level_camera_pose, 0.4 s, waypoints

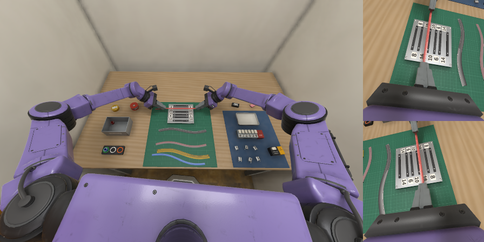R 107 629 465, -68 74 1, 1 0 100, 0. L -118 631 467, 68 74 -1, -1 0 -100, 0. Base. Head 5 60. Camera 682, 0 87 50, 100 0 0
R527657366432574501501500600000 L471658367568574499499500400000 B500500500 E500500

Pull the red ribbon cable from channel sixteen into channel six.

R527659356431573501501500600000 L470660357568573500499500400000
